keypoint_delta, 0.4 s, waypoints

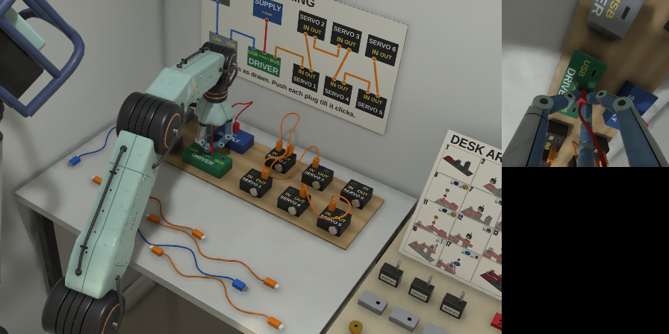R -42 1088 1394, -3 100 2, 62 1 78, 6, tips 0 -16 146, 8 6 144, -5 5 145. Base. Camera 1152, 3 64 77, 100 -5 0

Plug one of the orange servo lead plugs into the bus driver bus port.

R500507500496500495503500504t501524486i481484484m514480486 B500500500
